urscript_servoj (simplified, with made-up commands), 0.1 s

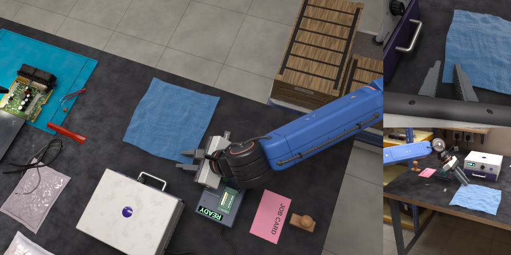R joints 132 51 37 -34 63 -127, -563 -787 798, -70 -3 -71, -4 100 1, 30. Camera -346 -953 1694, -24 28 -93, 92 37 -13
servoj([2.3081, 0.8817, 0.6436, -0.5948, 1.0960, -2.2174])
rq_move(196)

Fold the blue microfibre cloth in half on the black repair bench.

servoj([2.3098, 0.8726, 0.6689, -0.5994, 1.0821, -2.2091])
rq_move(236)
